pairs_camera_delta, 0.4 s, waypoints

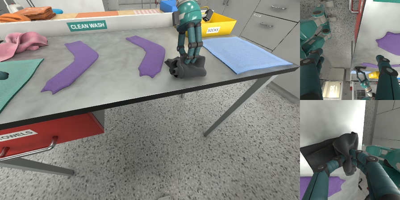R 130 -139 354, 16 92 36, 27 30 -91, 6, tips 0 -17 146, 12 5 148, -12 6 147. L -297 2 168, 56 41 72, -26 -74 62, 126, tips 0 75 145, 12 -74 147, -12 -74 147. Base. Head -15 50. Camera 1032, 0 -64 -77

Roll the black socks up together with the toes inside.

R: position x=-4 y=-4 z=+9 rotation rx=-3.0 ry=+0.6 rz=-0.5 grip=-6 thumb thumb_x=+0 thumb_y=+15 thumb_z=-6 index index_x=+0 index_y=-13 index_z=-6 middle middle_x=+0 middle_y=-11 middle_z=-5 | L: position x=+0 y=+0 z=+0 | base forward=+0 left=+0 turn_left=+0.0 | head pan=+0.0 tilt=-0.1
